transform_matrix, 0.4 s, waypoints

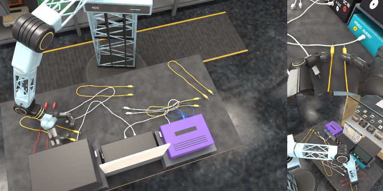R 723 -197 33, 29 73 -62, 95 -26 14, 28, tips 0 -27 158, 30 125 157, 0 24 160, -30 124 157. Base. Camera 1095 138 1374, -41 5 -91, 0 100 6
matrix: 0.056 0.954 0.293 0.723 0.631 -0.261 0.730 -0.197 0.773 0.144 -0.617 0.033; gripper: 0.028; thumb: 0.000 -0.027 0.158; index: 0.030 0.125 0.157; middle: 0.000 0.024 0.160; ring: -0.030 0.124 0.157
base: 0.000 0.000 0.000

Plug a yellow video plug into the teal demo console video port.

matrix: 0.062 0.950 0.305 0.721 0.633 -0.274 0.724 -0.183 0.771 0.148 -0.619 0.020
